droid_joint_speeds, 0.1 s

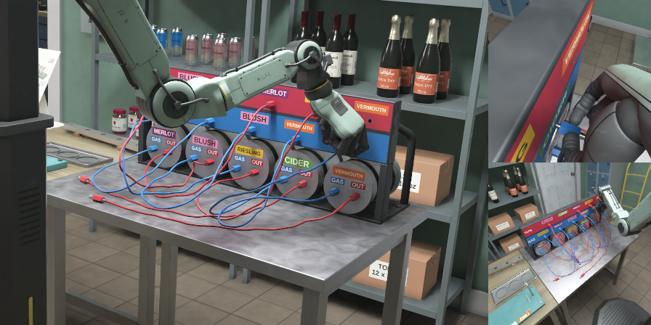R joints 27 25 87 -11 -84 73, 671 -306 165, 41 25 -88, 0 -96 -27, 1, tips 21 46 128, 23 76 131, 8 54 76, -14 52 67. Torso joints 758. Base. Camera -859 -986 558, 82 51 -25, 54 -84 7

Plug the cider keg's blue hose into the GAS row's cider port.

[0.08, -0.20, 0.22, 0.08, 0.09, 0.01, 0.96, 0.002, -0.025, 0.005, -0.005, 0.023, -0.001, 0.000, 0.000, 0.000, 0.000, 0.000, 0.000, 0.000, 0.000, 0.000, 0.00]
